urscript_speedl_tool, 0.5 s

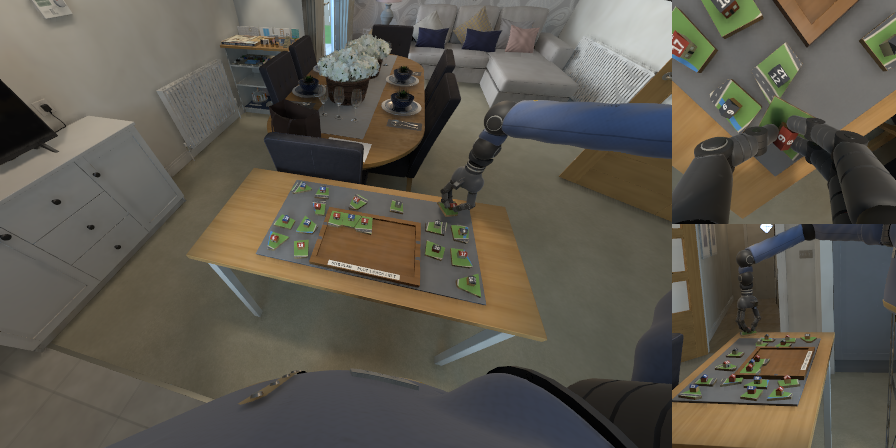R 476 662 643, -1 100 0, -53 0 85, 12, tips 0 -18 175, 15 13 175, -15 19 178. Base. Camera 756, 0 77 64, 100 1 0

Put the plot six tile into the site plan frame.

speedl(in_tool([0.098, 0.021, 0.000, 0.01, 0.02, -1.35]), a=5)
rq_move(255)
set_thumb([0.000, -0.008, 0.004])
set_index([0.000, 0.004, 0.001])
set_middle([0.000, 0.010, 0.005])
set_base([0.000, 0.000, 0.000])
